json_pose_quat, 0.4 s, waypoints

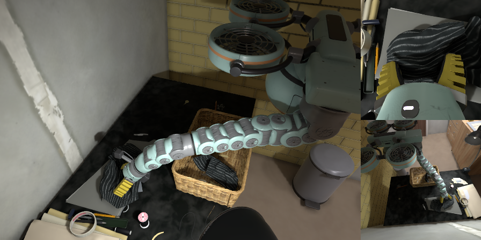R 513 -584 23, 27 -62 -73, -95 -29 -11, 75. Camera 892 -209 818, -67 -25 -70, -35 94 0
{"arm": {"position": [0.513, -0.584, 0.023], "rotation": [0.173, 0.737, -0.570, 0.321], "gripper": 0.075}}

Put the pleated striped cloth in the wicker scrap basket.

{"arm": {"position": [0.513, -0.583, 0.023], "rotation": [0.172, 0.736, -0.571, 0.320], "gripper": 0.074}}
